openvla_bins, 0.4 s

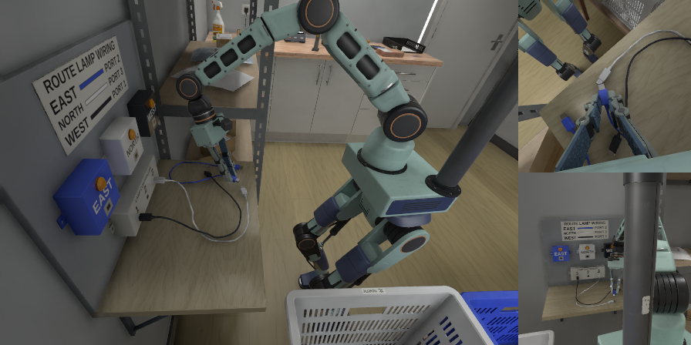R -94 3 809, 30 83 46, -39 55 -74, 15. Base. Camera 1426, 7 -78 -62

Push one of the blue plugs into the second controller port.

132 127 100 122 188 174 1 128 128 128
